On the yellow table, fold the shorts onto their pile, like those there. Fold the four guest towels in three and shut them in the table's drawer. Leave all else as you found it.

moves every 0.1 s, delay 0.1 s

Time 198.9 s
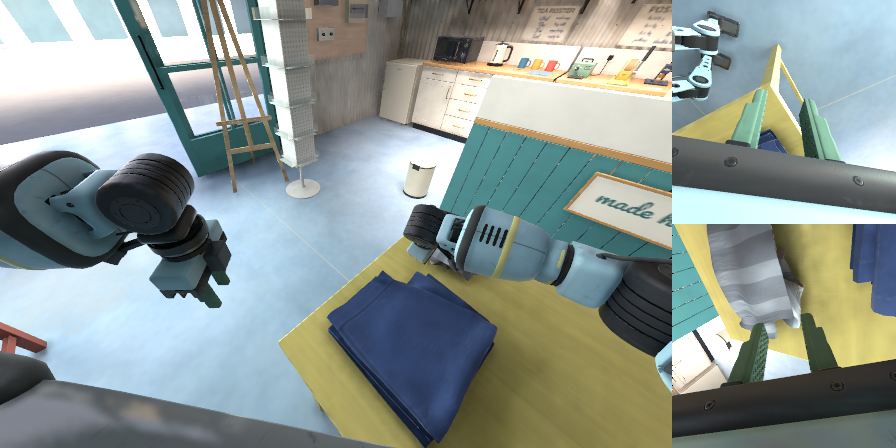C543 R571623357543581541442559444033e602563283 L448590303500600500497500600034e375548284 E509543

hold
hold
R502503502
R504506503
R505509504
R506511506
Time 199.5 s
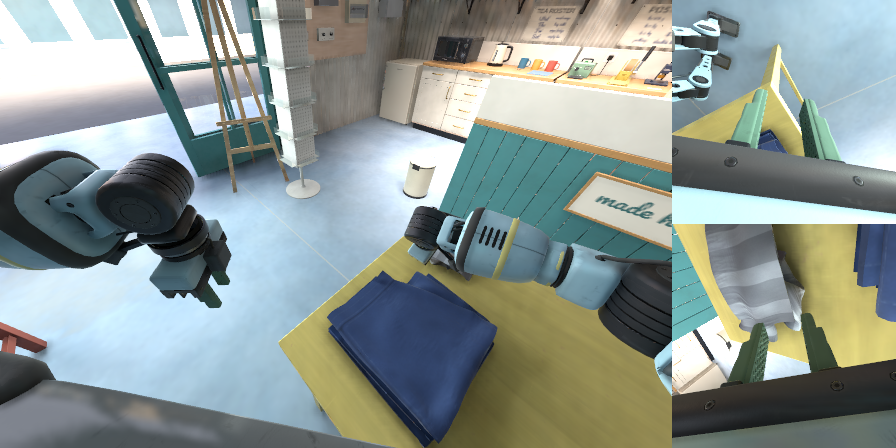C543 R572625358543581541442559444033e602564282 L448590303500600500497500600034e375548284 E509543

R507513506
R507513505
R506510505
R504507504
Re500498501
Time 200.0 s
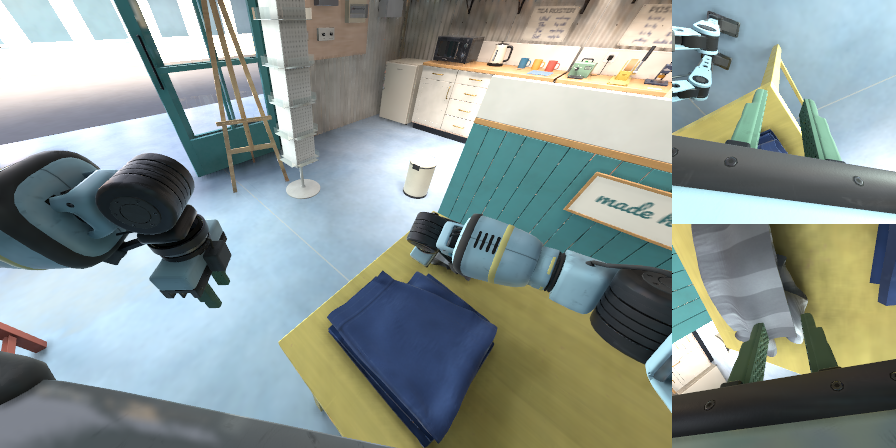C543 R576631361543581541442559444033e600567282 L448590303500600500497500600034e375548284 E509543

R501501500
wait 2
R500500500
hold
R500500500500499500490
R500500500500499500490
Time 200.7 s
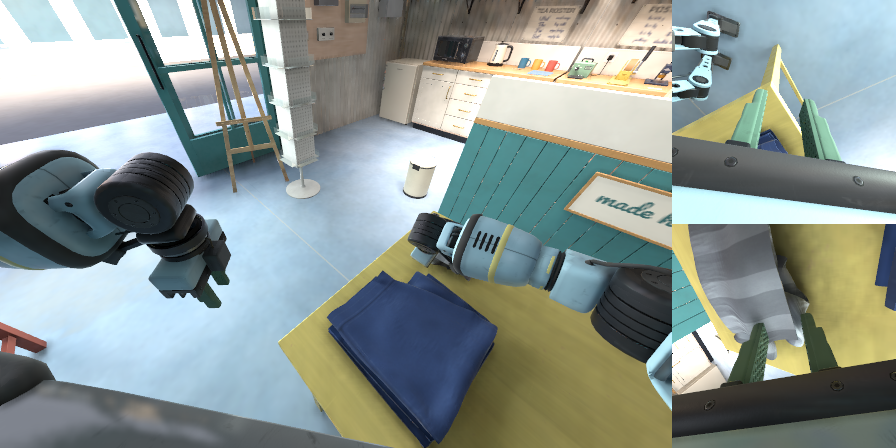C543 R576631361542581541442559444033e601566282 L448590303500600500497500600034e375548284 E509543

R500500500500500500490
R500500500500500500490
R500500500500500500490
R500500500500500500486
hold
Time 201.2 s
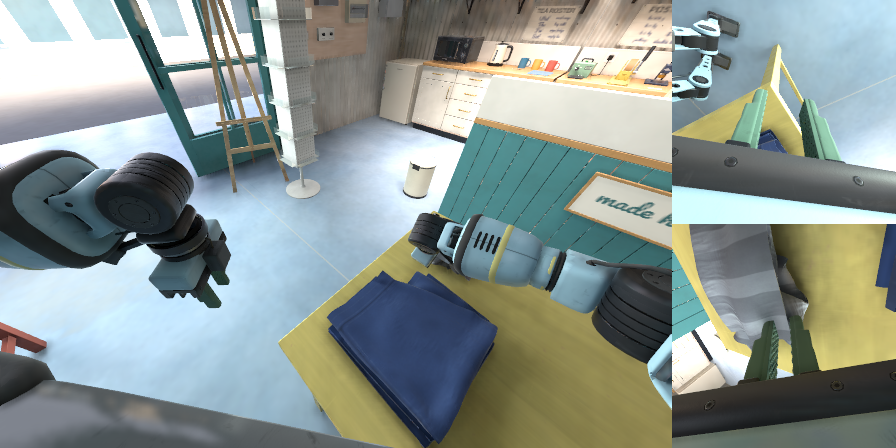C543 R576631361542581541442559444007e601566282 L448590303500600500497500600034e375548284 E509543

hold
hold
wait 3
R501493500500503502500
R502486500501506504500
R503478499502509506500
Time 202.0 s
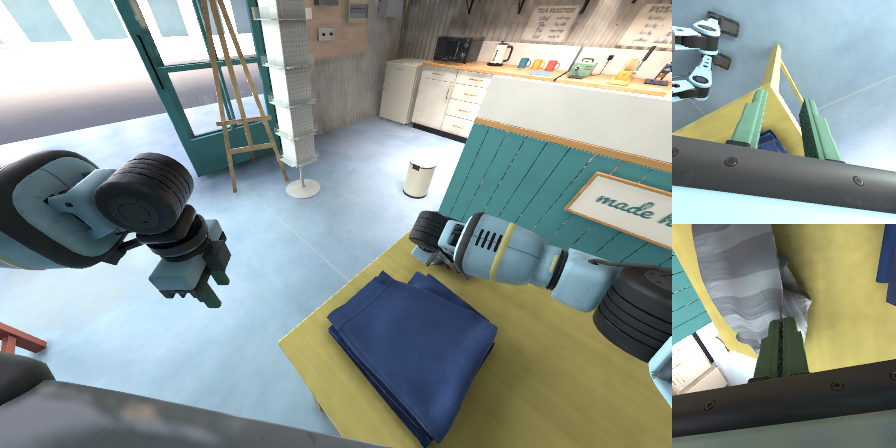C543 R576628361542582540438557447002e602565282 L448590303500600500497500600034e375548284 E509543

R504475498503511508500
R506475498504512508500
R506479497503513508500
R506482496504515508500
R507484495504516508500
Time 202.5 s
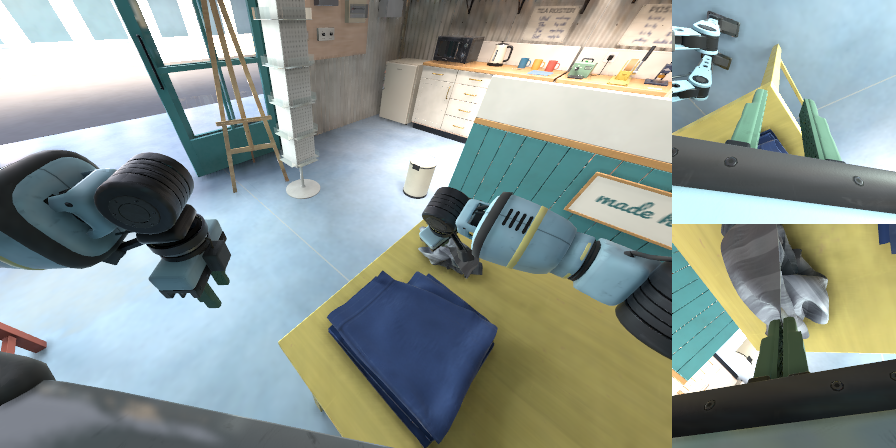C543 R579616359538585536419549468002e606561280 L448590303500600500497500600034e375548284 E509543

R508485494504516508500e508494495
R510486493505517508500e509494495
R510487493505517508500
R509489492504516508500
R510488492504516508500
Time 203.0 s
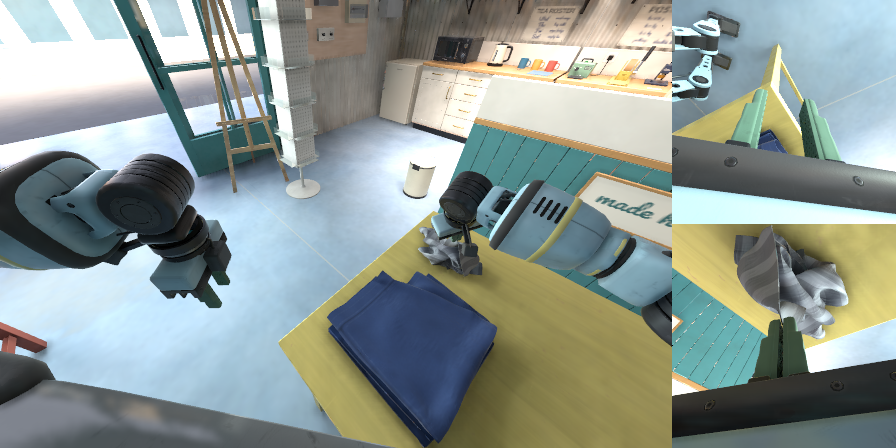C543 R584608356535588532407537499002e612559277 L448590303500600500497500600034e375548284 E509543

R511491492505516507500
R511493492505516507500
R510494492504516508500
R510495492504516508500
R510498492505516508500
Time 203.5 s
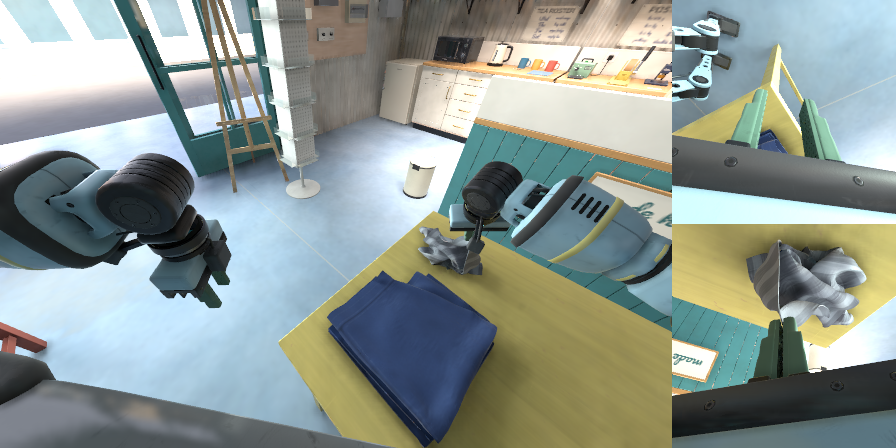C543 R590604351531590529407522531002e617560273 L448590303500600500497500600034e375548284 E509543

R510500492505516507500e510501491
R510500492504517506500
R510500491504517506500
R510500491504517506500
R510501491504517505500
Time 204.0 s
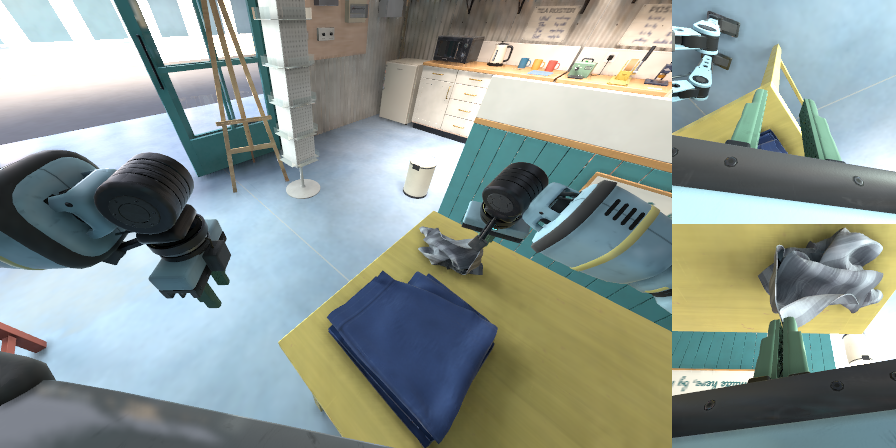C543 R596604346529592527421507560002e622562268 L448590303500600500497500600034e375548284 E509543

R509501491504517505500
R509501490504517506500
R509502490504517506500
R510502490504517506500
R510502490504517506500
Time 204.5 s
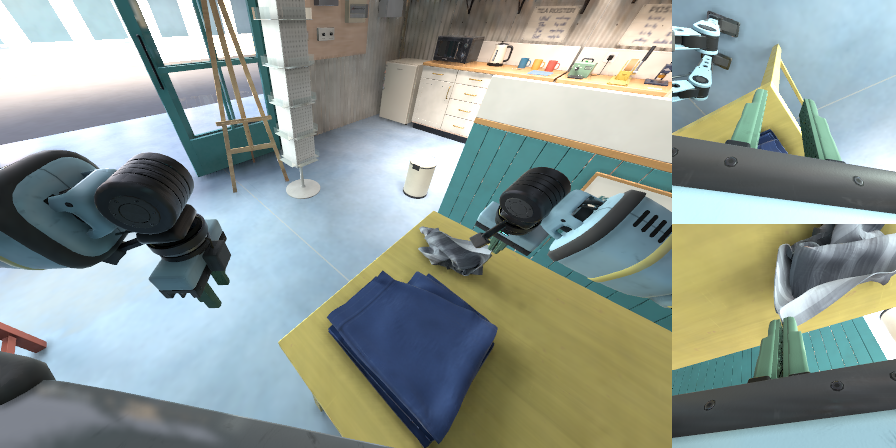C543 R601605341528593525444494583002e625564263 L448590303500600500497500600034e375548284 E509543

R510501489504517506500e508500489
R509502489504517506500e508499489
R510502489504517505500
R510503488504517506500
R511502488504518506500
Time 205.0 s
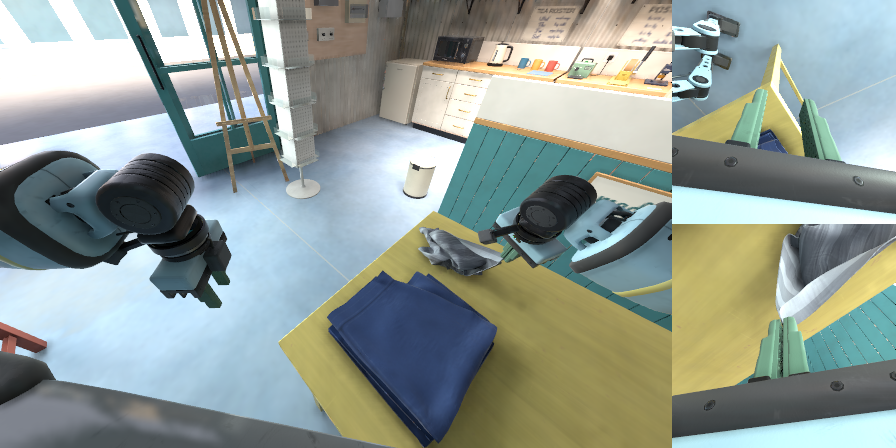C543 R606606335526594524475483595002e630565256 L448591303500600500497500600034e375548284 E509543

R510503488504517506500
R510504487503517505500
R511506486503518505500
R511509485503518505500
R512512484502517505500
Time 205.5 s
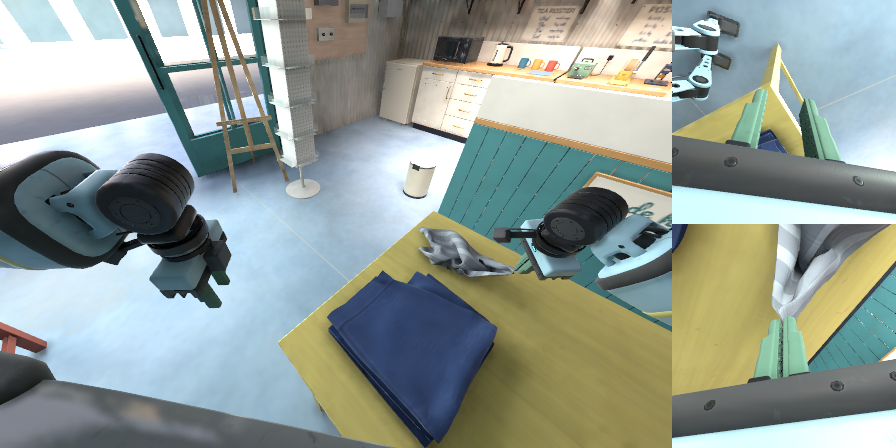C543 R612609328524595522510475596002e634567248 L448590303500600500497500600034e375548284 E509543

R512513484502517506500
R512515484502518506500
R511517483503518505500
R511519482503517505500e508498480
R512520481503518505500
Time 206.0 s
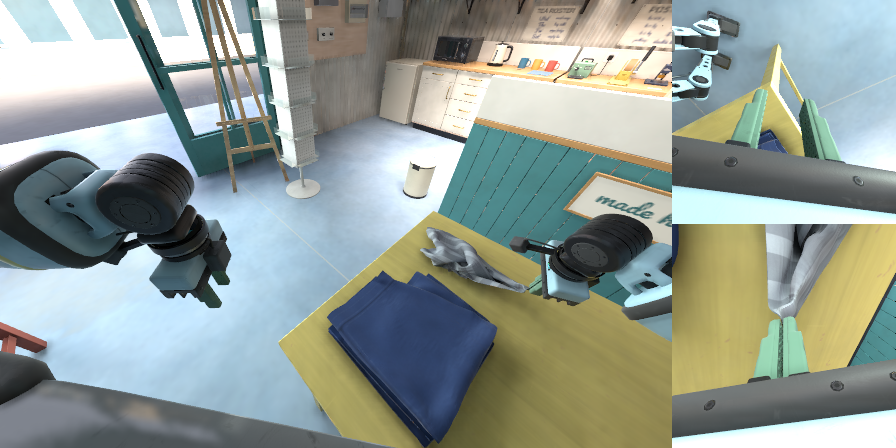C543 R619618318521596519544473586002e638568238 L448590303500600500497500600034e375548284 E509543

R512520482502517505500
R510517485502514504500
R507511489501510503500
R503505494501505502500
R501502498
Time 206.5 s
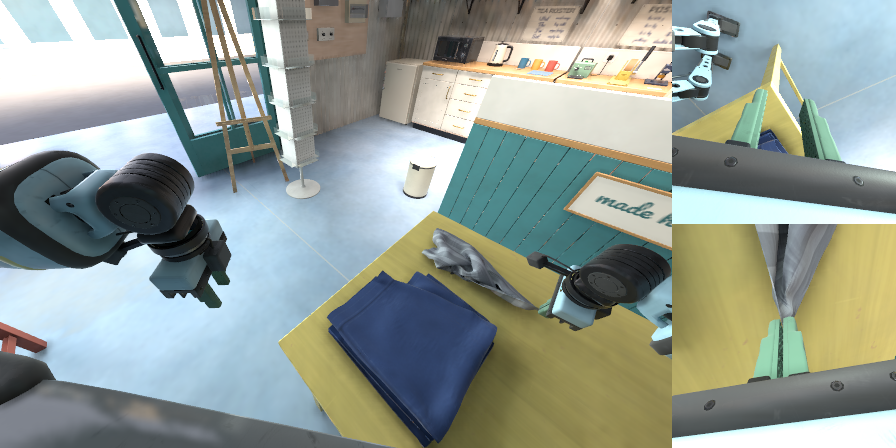C543 R623625311518597518563475573002e641567230 L448590303500600500497500600034e375548284 E509543

hold
hold
hold
R498493505501499500500
R496484509502498501500
R493475514504497501500
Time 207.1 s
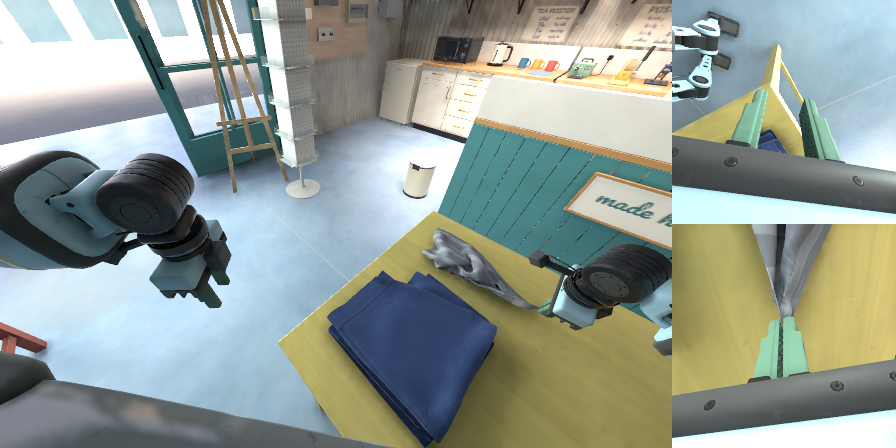C543 R622622313517596520563474574002e641567231 L448590303500600500497500600034e375548284 E509543

R491469518505496501500
R490465519506496502500
R489465519506496502500
R490465519506496502500e499493511
R491466518506496502500e499492511
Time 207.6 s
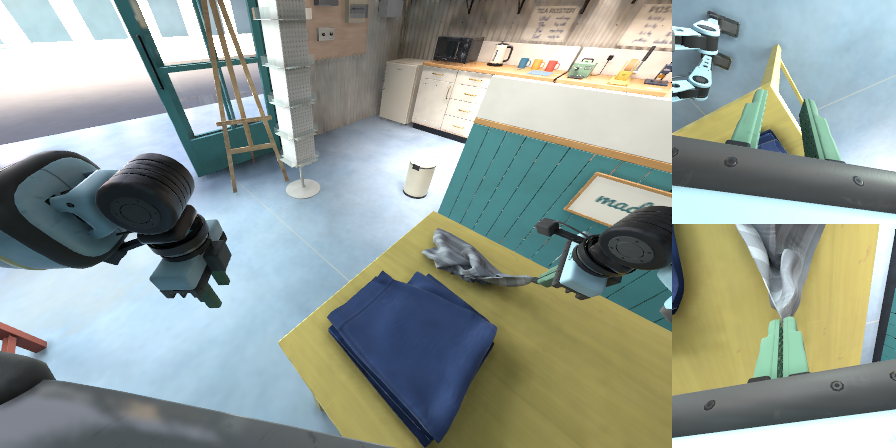C543 R617604323512594531558468575002e640564236 L448590303500600500497500600034e375548284 E509543

R491465518506496502500
R491464517506496502500
R491464517506495501500
R492465517506495500500
R492464518507496498500
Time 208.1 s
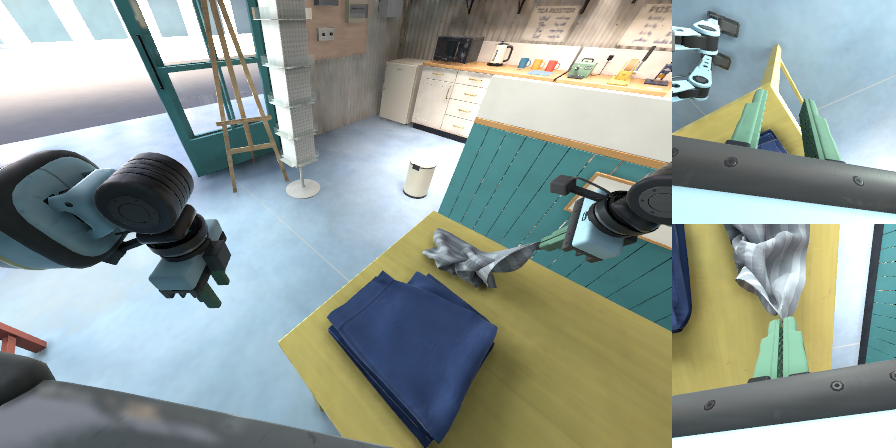C543 R612584333507590542552461576002e638561244 L448590303500600500497500600034e375548284 E509543

R493464518507496496500
R493464518507495495500
R493463518507495496500e494487516
R493463518507496496500
R493463517508496496500
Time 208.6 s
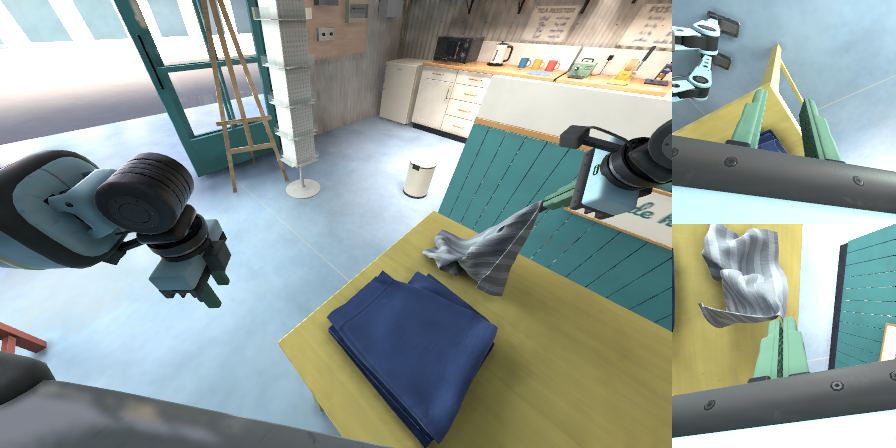C543 R608564343509584554542448574002e634555253 L448590303500600500497500600034e375548284 E509543

R493464516508495495500
R494462515507495495500
R494461514507495496500
R495462512507495496500
R495462508507496495500e495483508
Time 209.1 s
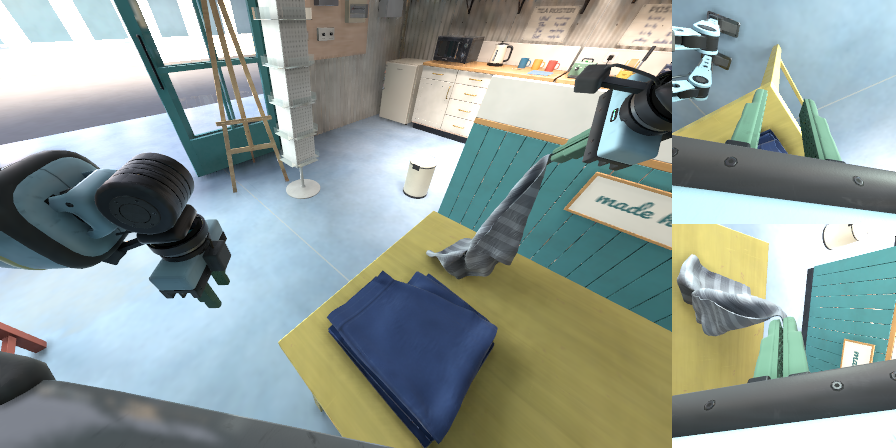C543 R605543351510575566531435569002e629549261 L448590303500600500497500600034e375548284 E509543

R495461506508496495500e496482506
R495461504507496496500
R495462503507497496500
R495460502507497495500
R495460500507497495500
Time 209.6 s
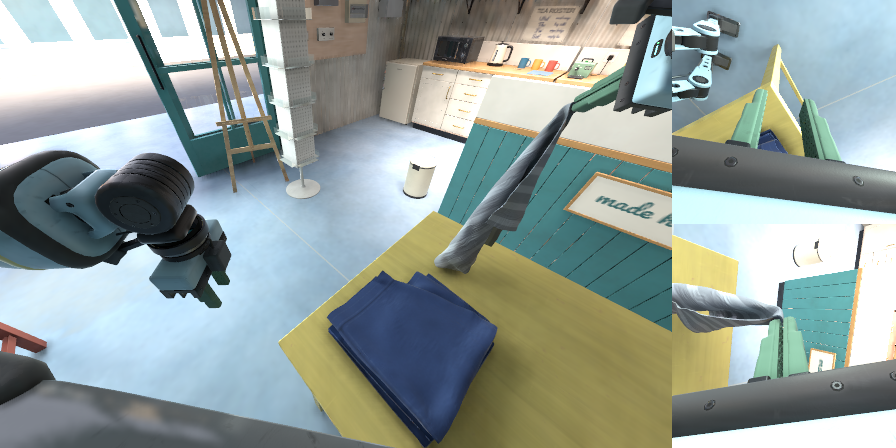C543 R602521353511564576520424562002e626540265 L448590303500600500497500600034e375548284 E509543

R495460499507497495500
R495460498507497495500e494481504
R495460497506498495500e495479501
R494460496506497495500
R495468496506498496500
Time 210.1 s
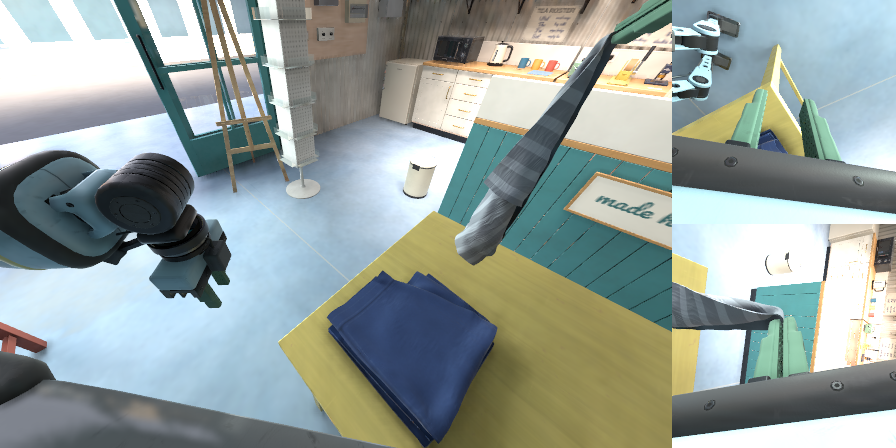C543 R599499352512554583509416553002e623529267 L448590303500600500497500600034e375548284 E509543

R497477496504499498500
R499488498502499499500
R500496499
hold
hold
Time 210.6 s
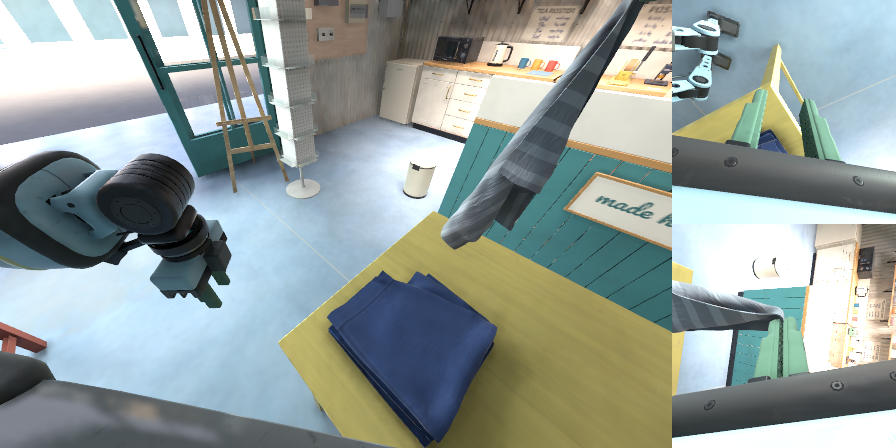C543 R598493350512550586507414550002e622526267 L448591303500600500497500600034e375548284 E509543

hold
hold
hold
hold
hold
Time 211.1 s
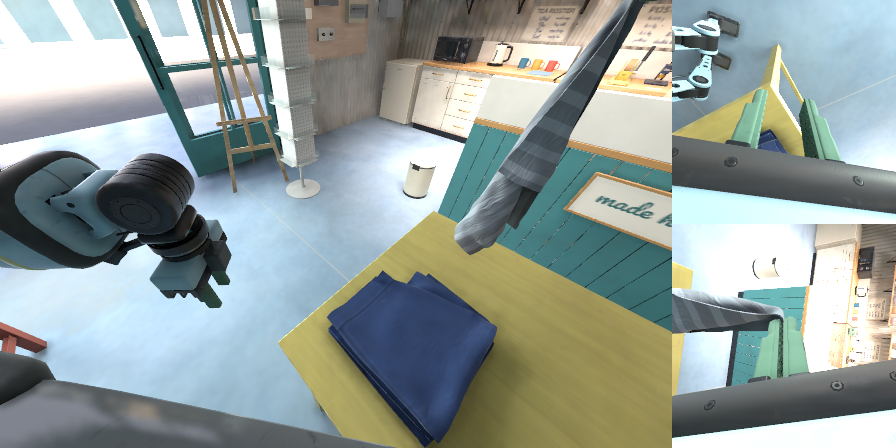C543 R598493350512550586507414550002e622526267 L448591303500600500497500600034e375548284 E509543

hold
hold
hold
hold
hold
